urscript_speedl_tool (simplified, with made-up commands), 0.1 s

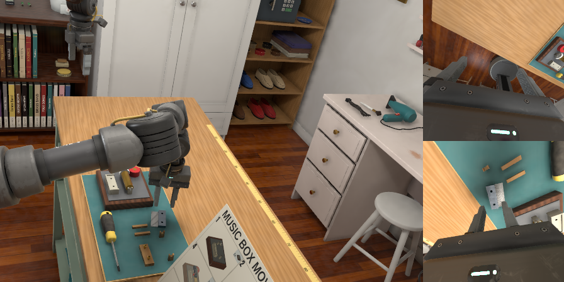R 30 834 1022, 0 100 0, -99 0 -11, 36. L -321 632 1412, 0 100 0, 59 0 -81, 110. Base. Camera 910, 10 51 86, 98 -20 0

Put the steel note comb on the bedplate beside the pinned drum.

right: speedl(in_tool([0.001, -0.002, 0.046, 0.00, 0.00, 0.00]), a=5)
right: rq_move(173)
left: speedl(in_tool([0.000, 0.000, 0.000, 0.00, 0.00, 0.00]), a=5)
left: rq_move(0)
set_base([0.000, 0.000, 0.00])
